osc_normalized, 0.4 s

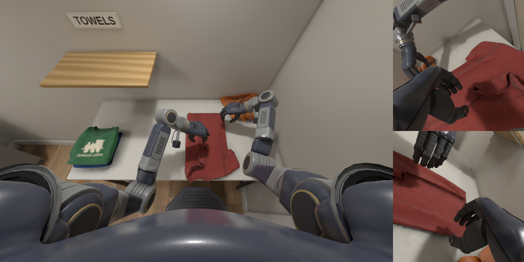R 535 -180 69, 4 15 -99, 27 95 16, 28, tips 15 25 124, 21 69 125, 4 68 125, -13 69 122, -27 71 109. L 398 -12 84, 2 -6 -100, -10 99 -6, 34, tips 15 -22 124, 21 -71 125, 4 -71 125, -12 -72 122, -27 -73 109. Base. Head 0 60. Camera 100 -1 695, 50 0 -87, 0 -100 0

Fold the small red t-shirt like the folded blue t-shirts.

[0.203, 0.048, -0.069, -0.052, 0.017, 0.088, 0.41, 0.000, 0.000, 0.000, 0.000, 0.000, 0.000, 0.000, 0.000, 0.000, 0.000, 0.000, 0.000, 0.000, 0.000, 0.000, -0.279, -0.182, 0.023, 0.028, 0.008, -0.024, 0.29, 0.000, 0.000, 0.000, 0.000, 0.000, 0.000, 0.000, 0.000, 0.000, 0.000, 0.000, 0.000, 0.000, 0.000, 0.000, 0.000, 0.000, 0.000, 0.000, 0.000]
